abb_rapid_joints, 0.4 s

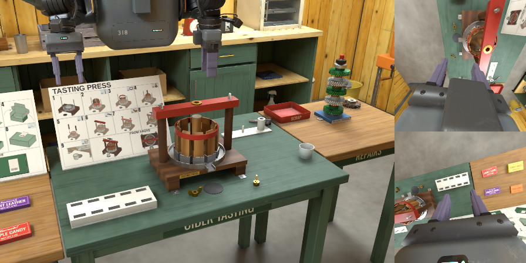R joints 135 54 -121 115 -75 8 -31, 507 -299 1184, 34 -1 -94, 0 -100 1, 47. L joints 128 12 -123 84 -71 39 59, 537 96 1183, 0 0 -100, -99 15 0, 59. Torso joints 625. Base. Camera 1601 -339 1518, -85 32 -42, 35 94 1
T_ROB_R: MoveAbsJ [134.8,53.7,-120.6,115.2,-74.9,8.5,-31.4], vmax, fine, tool0;
T_ROB_R: g_MoveTo 47.1;
T_ROB_L: MoveAbsJ [128.4,12.4,-122.7,84.5,-71.2,39.3,59.2], vmax, fine, tool0;
T_ROB_L: g_MoveTo 58.9;
Set_torso [624.8];
Set_base [0.0,0.0,0.0];

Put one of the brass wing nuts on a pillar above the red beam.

T_ROB_R: MoveAbsJ [135.8,53.4,-120.3,114.7,-75.7,9.6,-31.7], vmax, fine, tool0;
T_ROB_L: MoveAbsJ [129.3,12.1,-122.8,83.9,-71.8,40.4,58.5], vmax, fine, tool0;
Set_torso [582.9];
Set_base [-0.1,0.0,0.0];
